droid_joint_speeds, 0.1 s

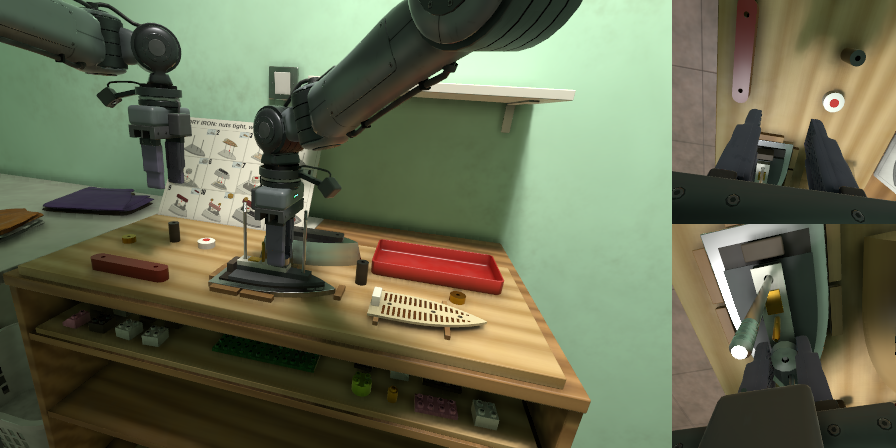R joints 6 4 -46 72 -24 -72 -22, 317 -2 74, 0 0 -100, 100 2 0, 24. L joints -14 -3 8 105 -55 -91 -42, 323 221 179, 0 0 -100, 100 2 0, 42. Torso joints 730. Base. Camera -204 -221 321, 92 22 -31, 25 -97 7

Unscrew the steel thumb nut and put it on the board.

[0.37, 0.14, -0.42, -0.12, -0.82, 0.27, -0.93, 1.00, 0.00, 0.00, 0.00, 0.00, 0.00, 0.00, 0.00, 0.55, 0.000, 0.000, 0.000, 0.00]
